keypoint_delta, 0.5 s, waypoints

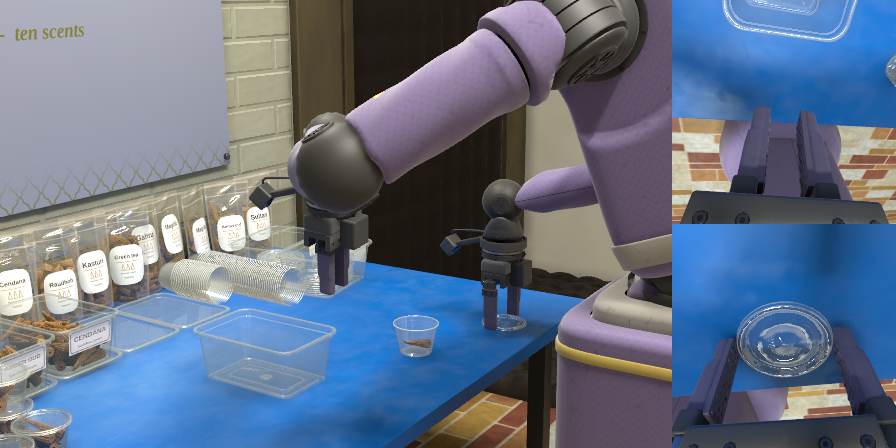R 243 471 1371, 0 100 0, 59 0 81, 66. L -10 332 1110, -1 99 15, 56 -12 82, 18. Camera 491, -1 23 97, 100 2 0

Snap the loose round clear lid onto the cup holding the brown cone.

R460453468502501504496501496 L500500500
